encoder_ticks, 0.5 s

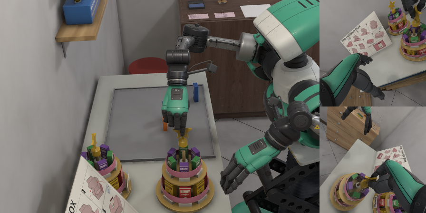R joints 113 17 -79 88 102 -64 0, 473 139 250, 1 7 -100, 26 96 7, 0, tips 15 39 124, 16 53 126, 7 45 63, -10 43 56, -22 42 51. L joints 101 112 -54 132 101 -83 24, 351 383 260, 0 0 -100, -100 0 0, 96, tips 15 12 123, 21 -106 124, 4 -106 125, -13 -107 122, -28 -104 102. Torso joints 190. Base. Camera 632 1090 1009, -8 -82 -57, -99 14 -6
3334,2236,1151,3055,3209,1325,2045,0,15,39,124,16,53,126,7,45,63,-10,43,56,-22,42,51,3200,3324,1435,3553,3192,1109,2316,96,15,12,123,21,-106,124,4,-106,125,-13,-107,122,-28,-104,102,190,0,0,2048

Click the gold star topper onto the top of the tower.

3328,2224,1138,3060,3181,1347,2075,0,20,71,108,23,20,107,7,45,63,-10,44,55,-21,41,52,3200,3325,1435,3553,3193,1109,2315,96,15,12,123,21,-106,124,4,-106,125,-13,-107,122,-28,-104,102,190,0,0,2048
